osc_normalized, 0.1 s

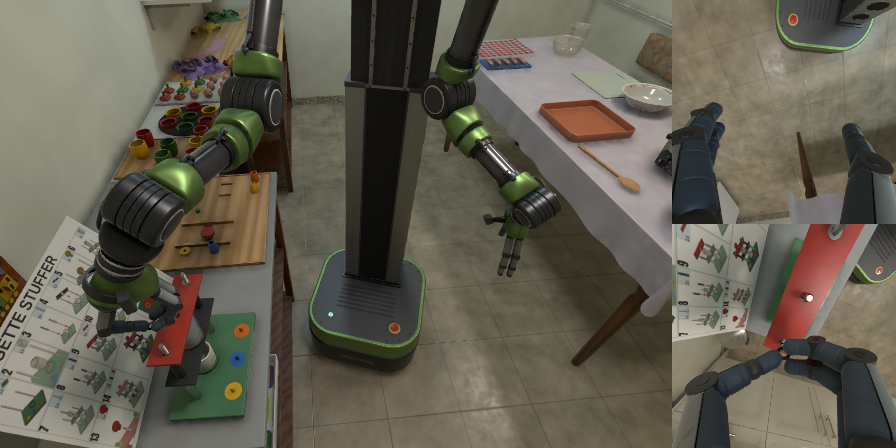R 718 -260 273, 0 -1 -100, -72 70 -1, 1, tips 0 -11 130, 12 8 131, -12 7 131. L 171 390 24, 0 0 -100, -100 0 0, 126, tips 0 75 145, 12 -74 147, -12 -74 147. Base. Camera 941 119 809, -69 -19 -70, -25 97 -2

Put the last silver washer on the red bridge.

[0.006, 0.006, -0.024, 0.000, 0.000, 0.008, 0.99, 0.000, 0.000, 0.000, 0.000, 0.000, 0.000, 0.000, 0.000, 0.000, 0.000, 0.000, 0.000, 0.000, 0.000, 0.000, -1.00, 0.000, 0.000, 0.000, 0.000, 0.000, 0.000, 0.000, 0.000, 0.000, 0.000, 0.000, 0.000]
